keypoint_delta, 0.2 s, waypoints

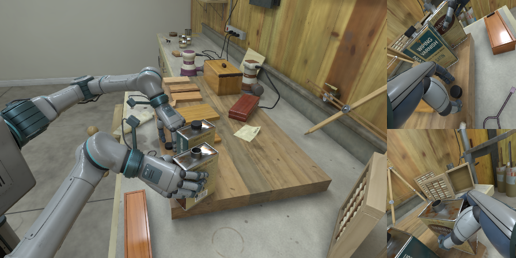R 11 388 402, 66 48 58, 66 -1 -75, 63, tips 15 2 122, 21 79 123, 4 81 123, -12 85 120, -28 87 105. L -70 470 616, -1 100 0, -74 -1 67, 50, tips 14 -15 122, 24 -80 123, 6 -80 123, -8 -31 78, -18 -32 70. Camera 557, 1 55 83, 100 -2 0

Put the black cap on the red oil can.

R500500500504500497498500503t500500500i500500500m500495500r500496500l500497501 L497503500503500498496500504t500500500i500500500m500500500r500500499l500500500
